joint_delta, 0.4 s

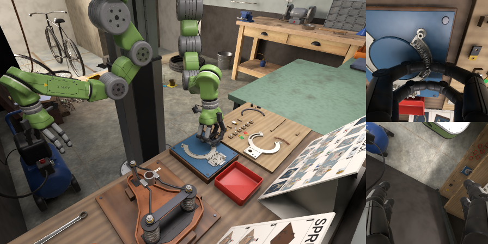R joints 92 -32 68 81 112 157 -10, 69 -525 845, 0 0 -100, 87 50 0, 126, tips 18 -74 147, 18 74 147, -18 74 147, -18 -74 147. L joints -35 13 14 95 121 140 67, 484 -59 838, 23 -5 -97, 3 100 -4, 4, tips 18 11 130, 18 -9 130, -18 -6 130, -18 6 130. Torso joints 667. Base. Camera 838 -564 1365, -59 57 -58, 69 72 1

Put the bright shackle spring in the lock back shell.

L504502500497511494477496t500497498i500505497m500503498r500497498 B500500500
